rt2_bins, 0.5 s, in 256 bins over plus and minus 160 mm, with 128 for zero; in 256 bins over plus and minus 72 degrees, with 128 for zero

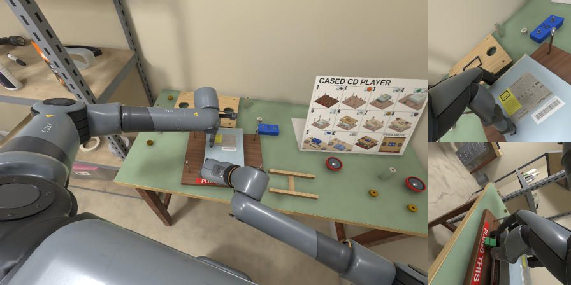R 418 139 880, 43 16 -89, -3 99 17, 15, tips 17 24 124, 25 68 125, 6 43 75, -13 40 67. L 580 191 890, -28 -5 -96, -94 -18 29, 96, tips 17 11 122, 28 -99 125, 6 -107 125, -13 -40 67. Base. Camera 120 25 1494, 56 20 -80, 34 -94 0

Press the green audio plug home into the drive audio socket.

0 113 118 128 117 145 142 213 128 128 128 128 128 128 128 128 128 128 128 128 128 128 128 128 128 128 38 128 128 128 128 128 128 128 128 128 128 128 128 128 128 128
